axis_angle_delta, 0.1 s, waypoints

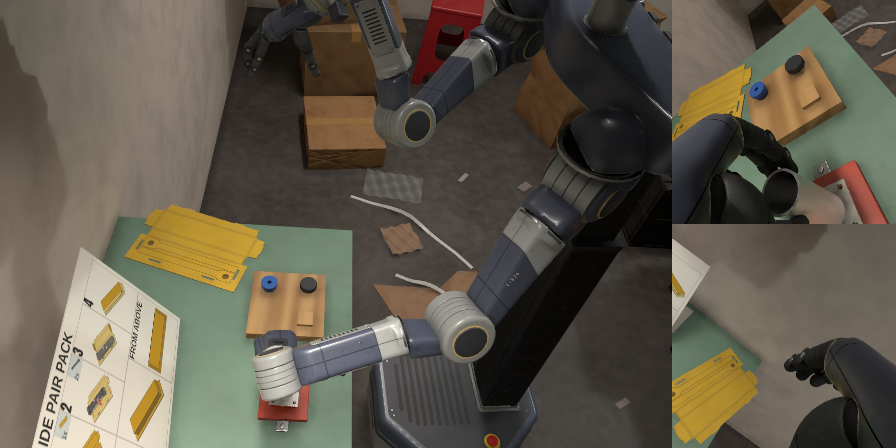R 542 -116 519, 0 0 -100, 100 0 0, 96, tips 15 -12 123, 21 106 124, 4 106 125, -13 107 122, -28 104 102. L 538 287 121, 0 0 -100, -1 100 0, 31, tips 14 -23 124, 23 -69 126, 6 -69 125, -10 -43 56, -22 -42 51. Base. Camera 546 842 1173, -9 -66 -75, -100 6 7

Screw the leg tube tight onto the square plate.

right position: 0.0 0.0 0.0; rotation: 0.70 -0.71 -0.05 0.1
left position: -0.1 0.1 0.0; rotation: -0.01 0.01 1.00 10.0; gripper: 3.4; thumb: 0.0 0.2 0.0; index: 0.0 -0.2 0.0; middle: 0.0 -0.2 0.0; ring: 0.0 0.0 0.0; little: 0.1 0.1 0.1
base: -0.1 0.0 0.0
